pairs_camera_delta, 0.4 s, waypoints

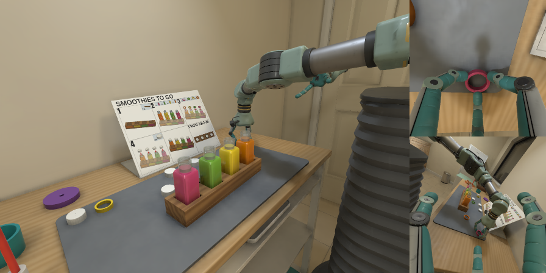R 459 -247 859, -77 31 -56, -64 -23 74, 142, tips 0 -82 147, 71 41 147, -71 41 147. L 179 27 917, 2 93 37, -98 -6 21, 39, tips 0 27 146, 24 -14 146, -24 -14 146. Base. Camera 346, -5 -95 -31

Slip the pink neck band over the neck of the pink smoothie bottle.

R: position x=+0 y=+0 z=+0 rotation rx=+0.1 ry=+0.0 rz=+0.0 | L: position x=-7 y=-61 z=-28 rotation rx=+4.4 ry=-0.9 rz=+0.5 grip=-15 thumb thumb_x=+0 thumb_y=-9 thumb_z=-3 index index_x=-13 index_y=+7 index_z=-5 middle middle_x=+12 middle_y=+7 middle_z=-5
